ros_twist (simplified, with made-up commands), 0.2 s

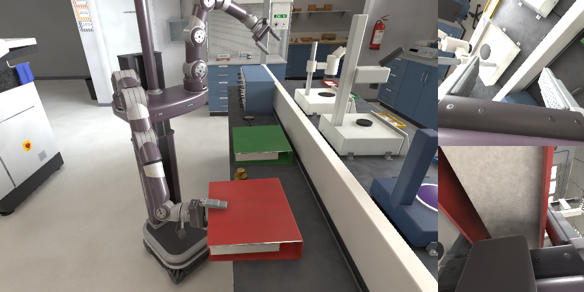R 633 -172 900, 81 59 1, -1 0 100, 94. L 227 635 1370, 52 50 -69, -15 -74 -65, 94. Camera 1100 -621 1536, -64 60 -48, 69 72 -2

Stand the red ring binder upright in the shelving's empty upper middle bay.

right_twist: {linear: {x: 0.000, y: 0.002, z: 0.001}, angular: {x: 0.01, y: -0.02, z: 0.00}}
right_gripper: {position: 0.094}
left_twist: {linear: {x: -0.001, y: 0.001, z: -0.001}, angular: {x: 0.00, y: 0.00, z: 0.00}}
left_gripper: {position: 0.094}
